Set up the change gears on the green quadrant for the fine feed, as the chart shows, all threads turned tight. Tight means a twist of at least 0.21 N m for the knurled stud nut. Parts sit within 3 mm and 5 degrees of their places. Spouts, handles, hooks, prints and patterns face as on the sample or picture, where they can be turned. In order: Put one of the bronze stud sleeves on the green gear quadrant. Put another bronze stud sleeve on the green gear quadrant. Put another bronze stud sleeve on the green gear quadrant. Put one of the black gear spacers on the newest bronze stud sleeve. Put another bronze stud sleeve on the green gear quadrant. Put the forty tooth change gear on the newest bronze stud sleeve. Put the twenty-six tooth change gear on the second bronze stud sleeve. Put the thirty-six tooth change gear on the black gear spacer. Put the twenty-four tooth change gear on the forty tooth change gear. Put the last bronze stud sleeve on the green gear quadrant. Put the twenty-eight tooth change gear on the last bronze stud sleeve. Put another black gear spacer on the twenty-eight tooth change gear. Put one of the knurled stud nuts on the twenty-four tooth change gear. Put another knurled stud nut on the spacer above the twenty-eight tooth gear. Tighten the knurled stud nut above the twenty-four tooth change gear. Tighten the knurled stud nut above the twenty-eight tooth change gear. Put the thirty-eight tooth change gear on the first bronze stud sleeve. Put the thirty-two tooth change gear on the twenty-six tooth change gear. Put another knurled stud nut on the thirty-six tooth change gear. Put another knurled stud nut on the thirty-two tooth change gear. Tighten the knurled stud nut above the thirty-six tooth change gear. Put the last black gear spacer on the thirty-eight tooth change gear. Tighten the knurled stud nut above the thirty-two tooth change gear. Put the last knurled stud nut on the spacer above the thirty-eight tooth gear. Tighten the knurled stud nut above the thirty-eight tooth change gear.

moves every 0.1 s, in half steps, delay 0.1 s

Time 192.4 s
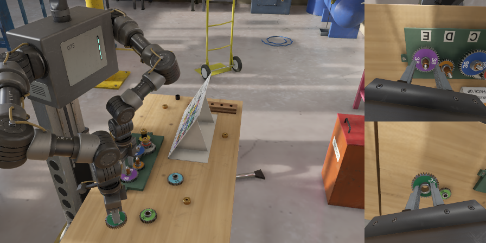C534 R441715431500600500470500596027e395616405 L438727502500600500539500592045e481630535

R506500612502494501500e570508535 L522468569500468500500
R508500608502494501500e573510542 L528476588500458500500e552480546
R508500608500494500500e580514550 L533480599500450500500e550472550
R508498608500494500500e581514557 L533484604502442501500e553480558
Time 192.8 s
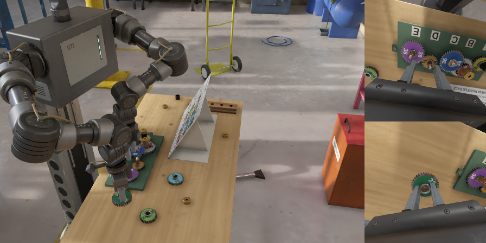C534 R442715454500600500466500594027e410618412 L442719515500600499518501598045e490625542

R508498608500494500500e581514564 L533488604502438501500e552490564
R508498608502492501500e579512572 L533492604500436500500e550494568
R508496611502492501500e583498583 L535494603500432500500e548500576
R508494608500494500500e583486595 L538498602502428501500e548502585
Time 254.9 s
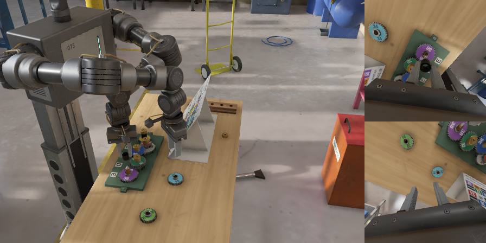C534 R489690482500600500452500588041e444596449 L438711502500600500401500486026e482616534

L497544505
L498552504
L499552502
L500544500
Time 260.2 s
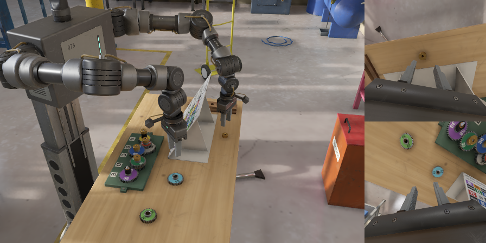C534 R489690482500600500452500588041e444597449 L546724572500600500445500416045e517617613

L501552507501496498500
L500536504501496498500
L500522500
L498514499
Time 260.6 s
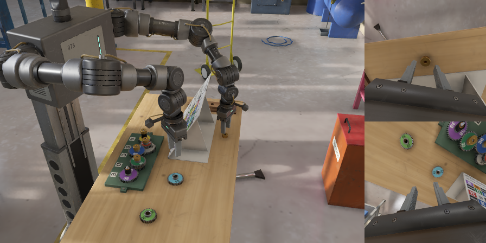C534 R489690482500600500452500588041e444597449 L546734574500600500448500414045e516625611

L500506500
hold
hold
L498516499
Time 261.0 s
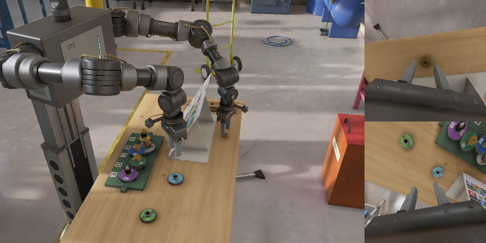C534 R489690482500600500452500588041e444597449 L546736574500600500448500414045e516627611

L497532501
L497536501
L500528500498500499500
L500516500
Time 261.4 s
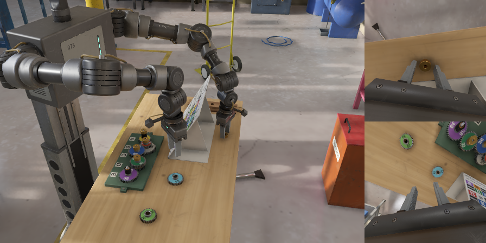C534 R489690482500600500452500588041e444597449 L546742574500600500448500415045e516631609

hold
hold
L498500499500500500460
L500500500500500500460
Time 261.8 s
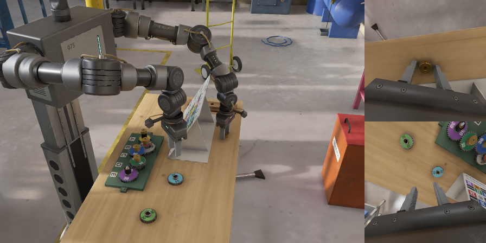C534 R489690482500600500452500588041e444597449 L546743574500600500448500415045e515632609

L500500500500500500460
L500498500500500500463
hold
hold
hold
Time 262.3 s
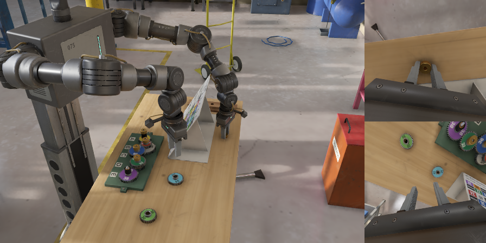C534 R489690482500600500452500588041e444597449 L546743574500600500448500415028e515632609

hold
L498468499500494500500
L498434499500488500500
L497408494500480500500e510434524
L491398488502474501500
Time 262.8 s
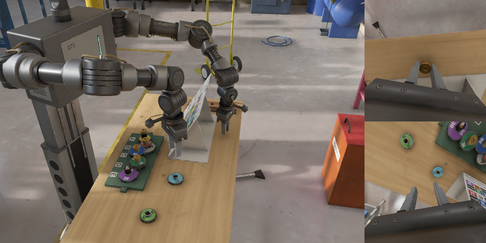C534 R489690482500600500452500588041e444597449 L546731573501600499456500410028e517624613

L489392483502470501500
L486392475499468502500
L482396470499466502500
L480396466502462501500
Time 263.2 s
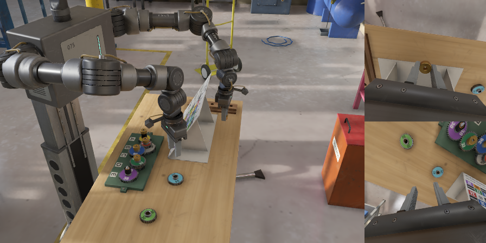C534 R489690482500600500452500588041e444597449 L543711569500600499475500403028e517613616

L475398462502460501500e499442486
L469402456499460502500e496430478
L463406451499460502500e493422471
L458408448500458500500e489422465
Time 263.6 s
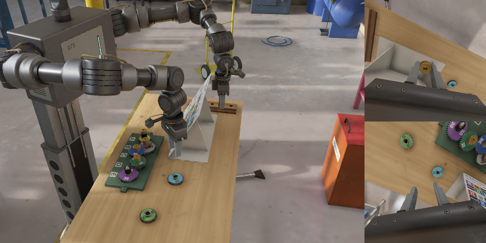C534 R489690482500600500452500588041e444597449 L537687560500600499508499400028e516596613

L452416445502456501500e485424456
L446424444499454502500e484436457
L435438443499454502500e482442457
L425454441500454500500e484456453
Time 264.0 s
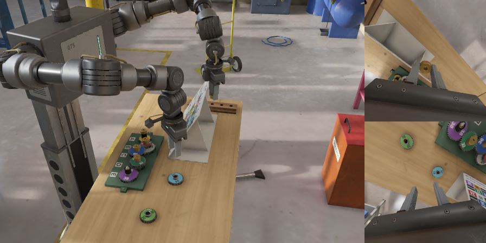C534 R489690482500600500452500588041e444597449 L527672549500600499536499407028e514584607

L414476445500454500500e490480451
L407500450499452502500e491490450
L404524455499452502500e491496445
L405538461499452502500e494512440
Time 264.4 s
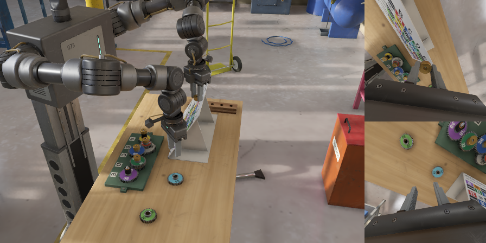C534 R489690482500600500452500588041e444597449 L508669537501600500566499425028e511578597

L408550464499454502500
L412552466499454502500
L410554465500454500500
L412554462500456500500
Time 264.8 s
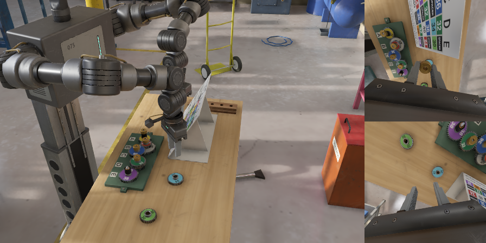C534 R489690482500600500452500588041e444597449 L488680530500600500588500452028e510584583

L414552458500458500500
L413548455499458502500e470542416
L413548455499460502500e460544413
L413548455500460500500e454548412
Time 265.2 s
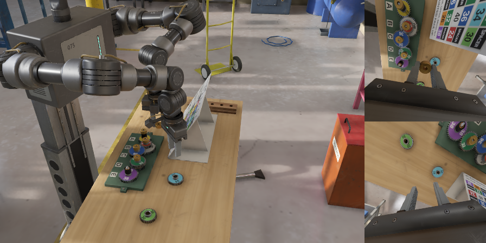C534 R489690482500600500452500588041e444597449 L469691520500600500598500481028e506593564

L415548452500462500500e450550416
L415546452500466500500e445548421
L423546454500470500500e448548431
L430542458498474499500e450550441
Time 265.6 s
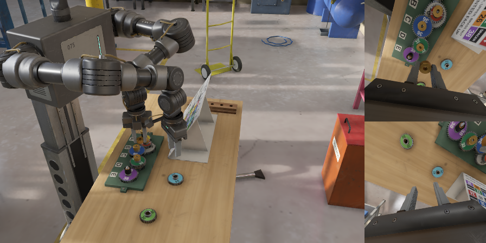C534 R489690482500600500452500588041e444596449 L449703509500600501599500511028e491607542

L441540466497480501500e456554456
L455534474499484502500e466546470
L473528483500488500500
L484524491500494500500
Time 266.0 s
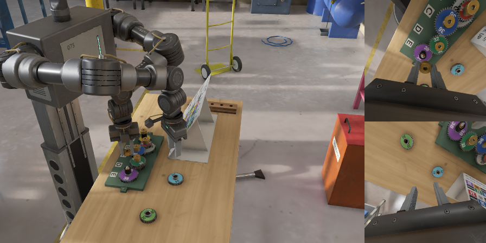C534 R489690482500600500452500588041e444597449 L439710503500600500597500523028e485615536

L493516496
L498510499
L502506501
hold
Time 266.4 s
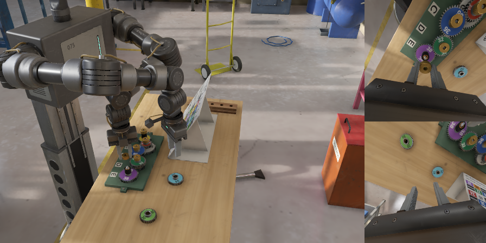C534 R489690482500600500452500588041e444597449 L438713502500600500597500524028e482618534

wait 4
L499500502
hold
hold
hold
L497536501500486500500
L497568501500474500500
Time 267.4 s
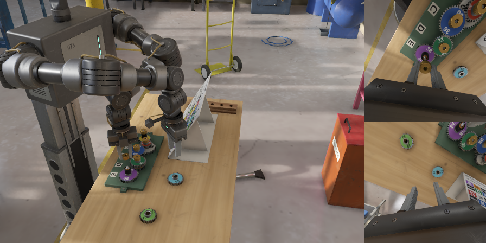C534 R489690482500600500452500588041e444597449 L438714502500600500597500524028e483619534

L498560499498482499500
L502536501498494499500e495536504
L502520501e501528507
L500510500e501524507
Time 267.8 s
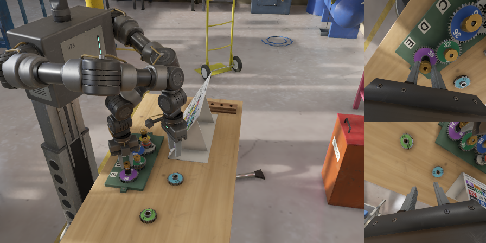C534 R489691482500600500452500588041e444597449 L438726502500600500593500536028e481631535

L499504502
hold
hold
L499502502500546500500
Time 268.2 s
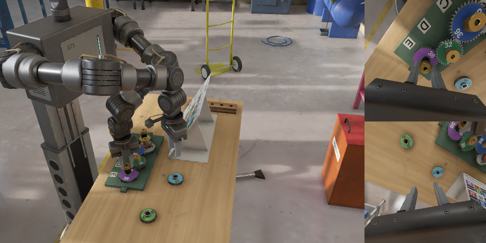C534 R489690482500600500452500588041e444597449 L438727502500600499593500536028e481632536

L499502502500592500500
L499502502500610500500e497488494
L499502502501612498500
L499502502501614498500e498502499
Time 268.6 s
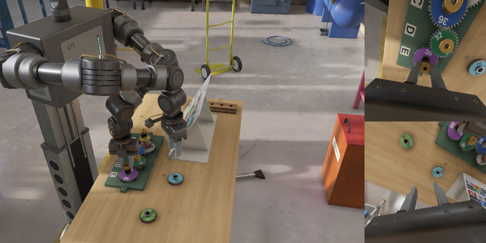C534 R489690482500600500452500588041e444597449 L438727502500600499599500484028e481630535

L499502502500612500500
L499502502500612500500e500502500
L499502502501610498500e498502499
L501502503501612498500e501508503
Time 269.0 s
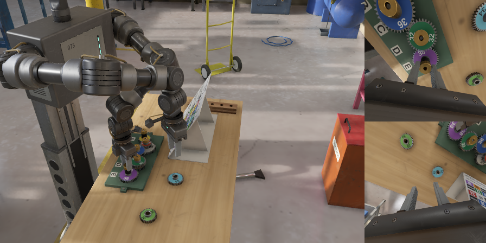C534 R489690482500600500452500588041e444597449 L438727502500600499555500416028e481629535

L501502503500612500500
L501502503500610500500e500500500
L501502503500612500500e498502499
L501502503500612500500e501508503
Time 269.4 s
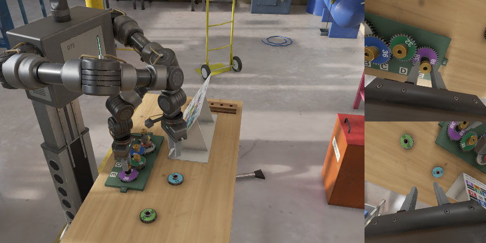C534 R489690482500600500452500588041e444597449 L438727502500600500475500403028e481629535

L501502503500612500500
L501502503500610500500e500502500
L501502503500610500500e498502499
L501502503500612500500e501506503
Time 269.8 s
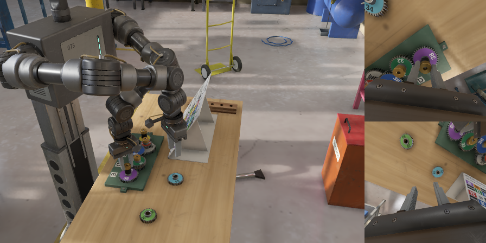C534 R489691482500600500452500588041e444597449 L438727502500600500412500453028e481629535

L501502503500612500500e498502499
L501502503500612500500e498504499
L500502500500612500500e500502500
L500502500500610500500e501506503
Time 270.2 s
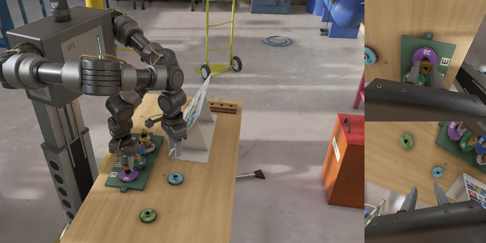C534 R489691482500600500452500588041e444597449 L438727502500600500406500534027e481629535

L500502500500612500500e498500499
L500502500500610500500e498502499
L500502500500610500500e500502500
L499502502500610500500e498502499
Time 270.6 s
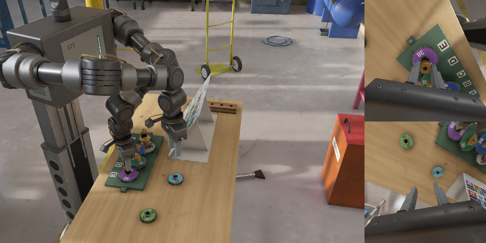C534 R489690482500600500452500588041e444597449 L438727502500600500461500592027e481629535

L499502502500612500500e498500499
L499502502500610500500
L499502502500604500500
L499502502500566500500
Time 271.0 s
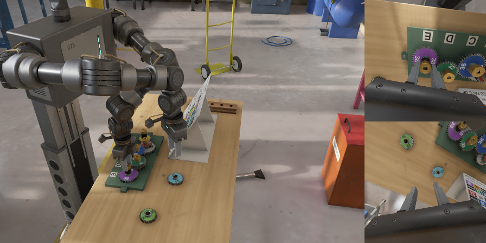C534 R489690482500600500452500588041e444597449 L438727502500600500541500591027e481628534

hold
L499502502500504500500
hold
hold
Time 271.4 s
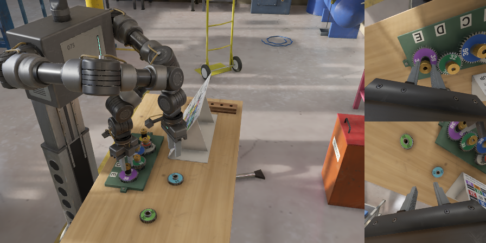C534 R489691482500600500452500588041e444597449 L438727502500600500566500575026e480626533

L499502502500498500513
hold
hold
hold
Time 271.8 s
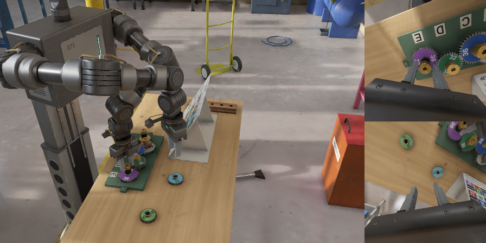C534 R489690482500600500452500588041e444597449 L438727502500600500566500575040e480626533

L500500500500492500500
L500500500500454500500
L500498500500412500500
L500500500500394500500
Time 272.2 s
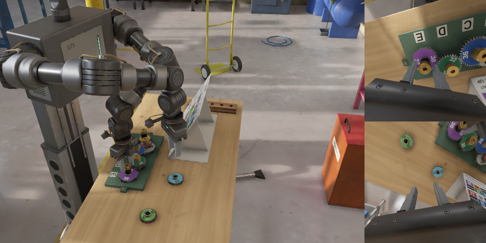C534 R489690482500600500452500588041e444597449 L438727502500600500554500584039e480627534

L500500500500388500500
L499500502500388500500
L499500502500388500500e500516504
L500500500500388500500
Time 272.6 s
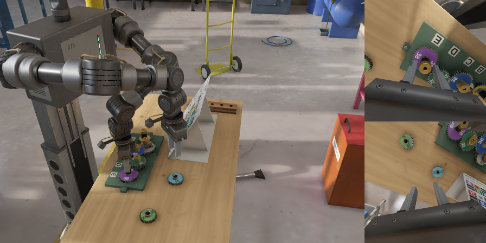C534 R489690482500600500452500588041e444597449 L438727502500600500476500597040e481634536

L500498500500390500500e500500500
L500500500500388500500e499496497
L500500500500388500500e498502499
L500500500500390500500e498500499
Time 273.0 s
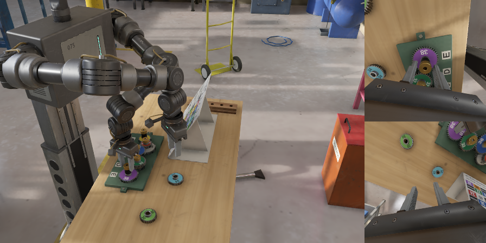C534 R489690482500600500452500588041e444597449 L438727502500600500411500546040e482634537

L500500500500388500500e498500499
L499500502500388500500e497496496
L499500502500388500500e500500500
L500498500500388500500e500500500
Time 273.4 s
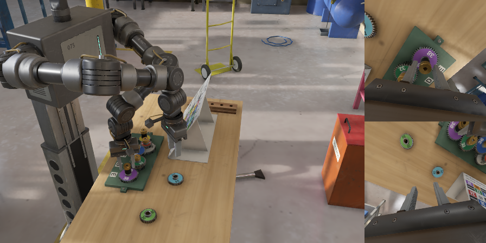C534 R489690482500600500452500588041e444597449 L438727502500600500406500466040e482634537

L500498500500388500500e501506503
L500500500500388500500e499496497
L500500500500388500500
L500500500500388500500e499494497
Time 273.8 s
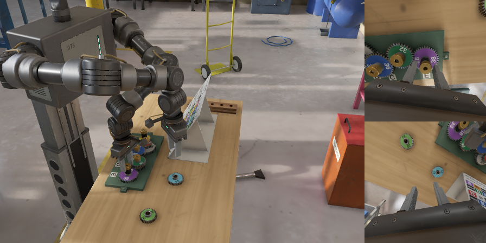C534 R489691482500600500452500588041e444597449 L438727502500600500462500407040e482635537

L500500500500388500500
L500500500500390500500e497494496
L499500502500388500500
L499498502500390500500e500500500
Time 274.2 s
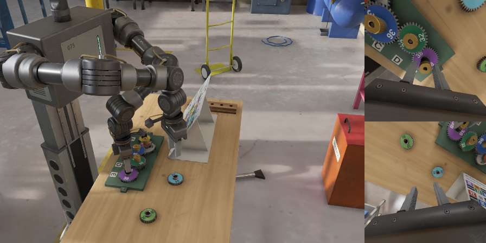C534 R489690482500600500452500588041e444597449 L438727502500600500544500410040e481634537

L500500500500388500500e502500501
L500500500500388500500e501494498
L500500500499388502500e502498501
L500498500500388500500
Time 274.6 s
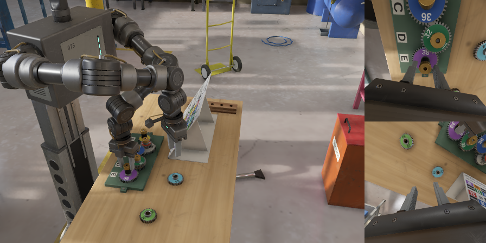C534 R489691482500600500452500588041e444597449 L438727502500600500596500472040e481635536

L500500500500394500500
L499500502500436500500
L500500500500476500500
hold
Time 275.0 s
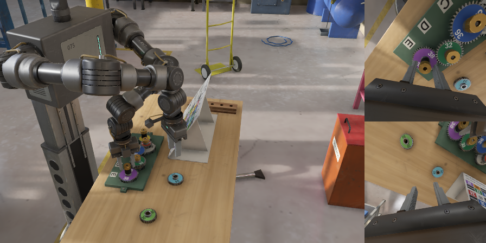C534 R489690482500600500452500588041e444597449 L438727502500600500592500540039e482638538

hold
L499500502500502500461
hold
L500498500
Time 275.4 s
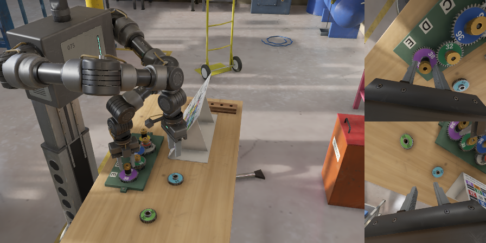C534 R489690482500600500452500588041e444597449 L438727502500600500591500541039e481638538

hold
hold
hold
hold
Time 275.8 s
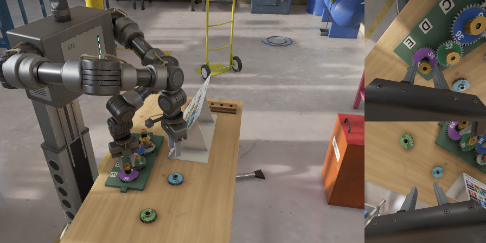C534 R489690482500600500452500588041e444597449 L438727502500600500591500541030e482638538

hold
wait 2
L500500500500546500500e502486496
L500500500500592500500
L500500500500610500500e499468488
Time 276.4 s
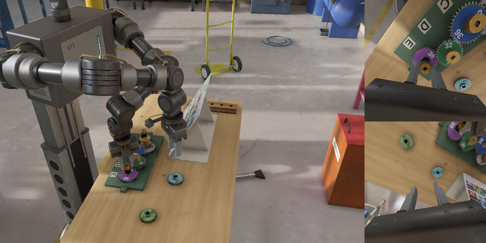C534 R489690482500600500452500588041e444597449 L438727502500600500596500529028e482637538

L500500500500610500500
L500500500500610500500
L500500500500610500500
L500500500500610500500e499492497
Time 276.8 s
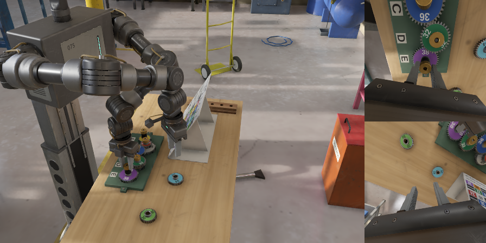C534 R489690482500600500452500588041e444597449 L438727502500600500586500449028e481631535

L500500500500612500500
L500500500500612500500e498500499
L499500502500612500500
L499500502500610500500e498502499
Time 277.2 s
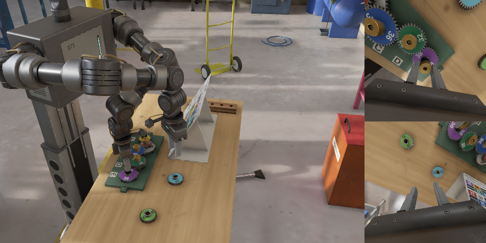C534 R489690482500600500452500588041e444597449 L438727502500600500520500402028e481629534

L499500502500612500500e498504499
L499500502500610500500e501508503
L499500502500610500500e501508503
L499500502500610500500e498502499
